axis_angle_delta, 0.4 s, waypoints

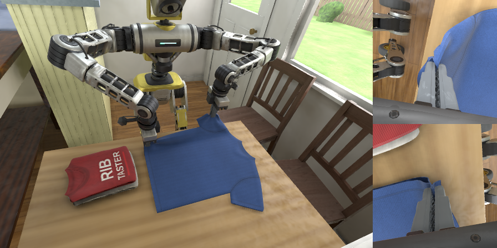R 417 -162 826, -20 0 -98, -98 0 20, 3. L 357 151 876, -12 0 -99, 99 0 -12, 2. Base. Camera 972 -242 1395, -71 31 -64, 33 94 9

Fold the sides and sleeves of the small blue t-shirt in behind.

right position: 0.8 0.0 0.2; rotation: 0.01 1.00 -0.01 6.0; gripper: 0.1
left position: 3.6 0.0 1.8; rotation: 0.04 1.00 0.02 3.8; gripper: 0.0
base: 0.0 0.0 0.0
